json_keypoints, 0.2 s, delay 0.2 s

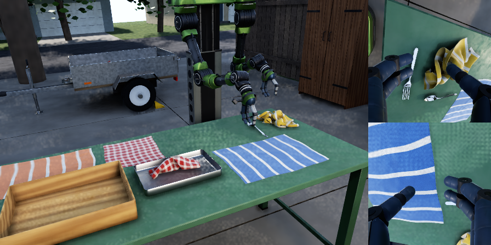R 732 -164 117, 24 0 -97, -97 9 -24, 43, tips 0 -31 146, 12 29 147, -12 29 147. L 449 189 133, 34 0 -94, 92 20 34, 49, tips 0 34 145, 12 -33 147, -12 -33 147. Base. Camera 1813 -954 673, -86 34 -39, 39 92 -5
{"right": {"points": [702.9, -163.8, 233.5, 762.1, -166.9, 124.6, 701.4, -161.1, 109.5], "thumb": [0.0, -30.6, 145.8], "index": [11.5, 29.4, 146.7], "middle": [-11.5, 29.2, 147.0]}, "left": {"points": [407.9, 188.9, 245.8, 480.7, 195.9, 144.6, 417.0, 182.4, 121.5], "thumb": [0.0, 33.7, 145.4], "index": [11.5, -32.5, 146.5], "middle": [-11.5, -32.5, 146.7]}, "base": [0.0, 0.0, 0.000]}

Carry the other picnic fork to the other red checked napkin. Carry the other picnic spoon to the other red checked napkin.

{"right": {"points": [694.4, -154.1, 231.5, 751.9, -160.3, 121.8, 691.6, -148.5, 107.6], "thumb": [0.0, -30.8, 145.8], "index": [11.5, 28.8, 146.6], "middle": [-11.5, 28.8, 146.9]}, "left": {"points": [412.1, 181.7, 242.3, 481.5, 187.8, 138.9, 418.7, 175.9, 118.0], "thumb": [0.0, 33.2, 145.4], "index": [11.5, -31.5, 146.5], "middle": [-11.5, -31.5, 146.7]}, "base": [0.0, -0.2, 0.000]}
